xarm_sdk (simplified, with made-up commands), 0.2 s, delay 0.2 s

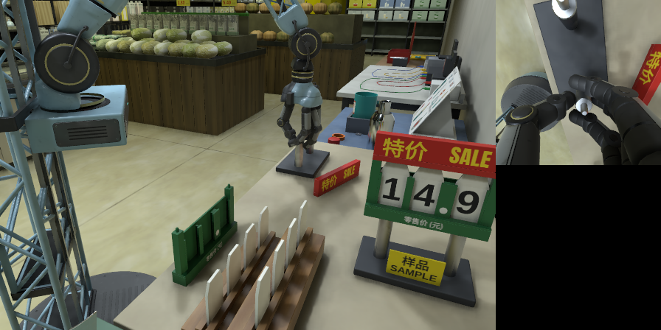R 657 -38 101, -1 0 -100, 57 -82 0, 22, tips 0 -16 173, 30 -5 171, 0 30 179, -30 -4 171. Camera 228 -975 466, 25 88 -40, 96 -28 0
arm.set_servo_cartesian([656.6, -37.5, 101.0, -179.9, 0.3, 35.0])
arm.set_gripper_position(125)
arm.move_thumb(0.0, -15.9, 172.9)
arm.move_index(30.3, -5.3, 171.1)
arm.move_middle(0.0, 29.8, 179.2)
arm.move_ring(-30.3, -4.2, 171.0)

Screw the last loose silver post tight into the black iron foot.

arm.set_servo_cartesian([655.3, -39.6, 124.2, -179.8, 0.3, 34.2])
arm.set_gripper_position(234)
arm.move_thumb(0.0, -31.1, 174.6)
arm.move_index(30.3, 15.2, 175.7)
arm.move_middle(0.0, 36.7, 177.9)
arm.move_ring(-30.3, 16.4, 175.6)
